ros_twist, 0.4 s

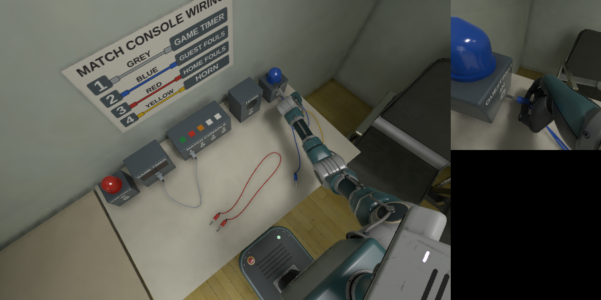R 635 -484 30, 41 -3 -91, -5 -100 1, 3, tips 18 33 106, 18 59 108, 7 45 66, -10 42 59, -22 41 54. Base. Camera 251 127 1042, 33 -19 -92, -60 -80 -4

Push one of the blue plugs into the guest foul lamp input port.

twist: {linear: {x: 0.022, y: 0.000, z: -0.001}, angular: {x: 0.00, y: 0.00, z: 0.00}}
gripper: {position: 0.000}
thumb: {thumb_x: 0.000, thumb_y: 0.000, thumb_z: 0.000}
index: {index_x: 0.000, index_y: 0.000, index_z: 0.000}
middle: {middle_x: 0.000, middle_y: 0.000, middle_z: 0.000}
ring: {ring_x: 0.000, ring_y: 0.000, ring_z: 0.000}
little: {little_x: 0.000, little_y: 0.000, little_z: 0.000}
cmd_vel: {linear: {x: 0.000, y: 0.000}, angular: {z: 0.000}}
